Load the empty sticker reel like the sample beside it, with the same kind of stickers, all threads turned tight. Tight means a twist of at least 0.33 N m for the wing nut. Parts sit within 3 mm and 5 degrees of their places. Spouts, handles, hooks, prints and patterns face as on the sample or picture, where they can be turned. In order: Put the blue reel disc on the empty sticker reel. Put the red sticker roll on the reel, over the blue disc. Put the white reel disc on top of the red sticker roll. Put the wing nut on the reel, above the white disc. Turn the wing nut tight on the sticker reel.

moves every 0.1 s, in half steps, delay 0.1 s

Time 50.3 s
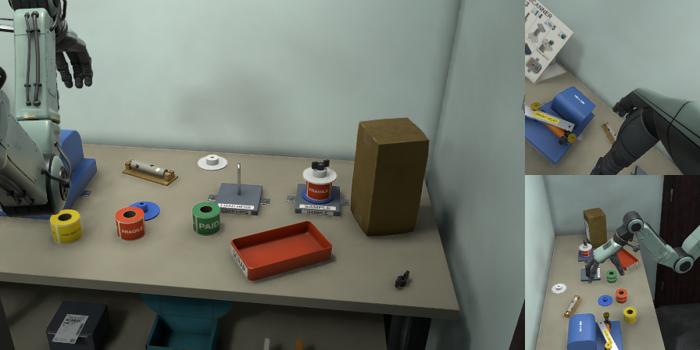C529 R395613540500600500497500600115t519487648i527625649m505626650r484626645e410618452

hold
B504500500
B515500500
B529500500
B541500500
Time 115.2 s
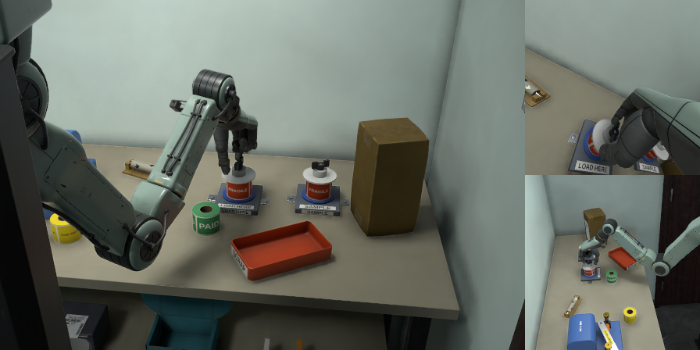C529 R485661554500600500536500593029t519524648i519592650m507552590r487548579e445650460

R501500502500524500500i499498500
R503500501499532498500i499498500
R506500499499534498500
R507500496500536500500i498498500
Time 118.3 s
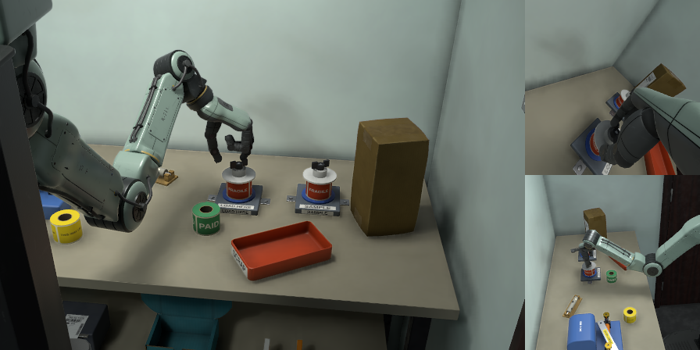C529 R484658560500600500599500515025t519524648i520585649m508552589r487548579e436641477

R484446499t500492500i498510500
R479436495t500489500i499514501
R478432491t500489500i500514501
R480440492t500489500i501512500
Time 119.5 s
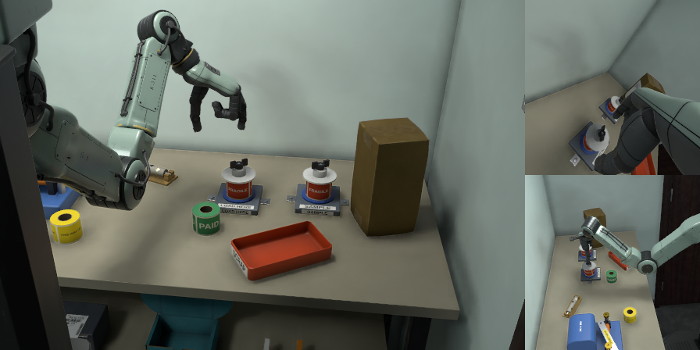C529 R477638558500600500599500514056t519505649i520607650m507552590r487548579e434635484

hold
hold
hold
hold
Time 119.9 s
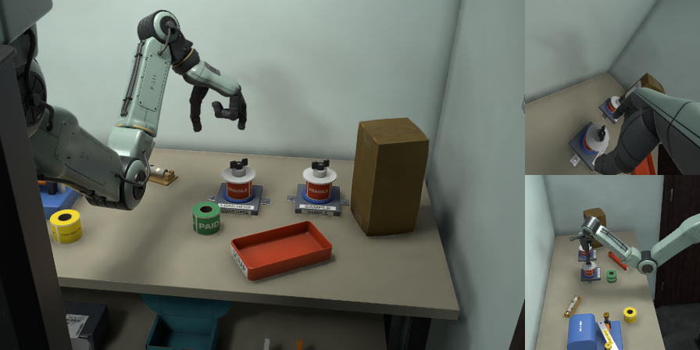C529 R477638559500600500599500514056t519505649i520607650m507552590r487548579e434635484

done
